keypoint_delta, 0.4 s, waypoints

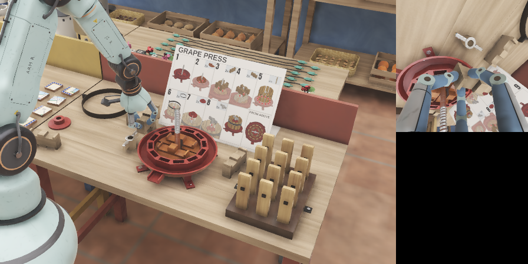R -169 809 1195, 11 96 26, 37 -28 89, 23, tips 0 -16 144, 20 10 146, -19 9 146. Base. Camera 946, 1 58 82, 100 -2 0

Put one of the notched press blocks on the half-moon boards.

R562499435508495516499503488t500521488i463484474m538486473 B500500500
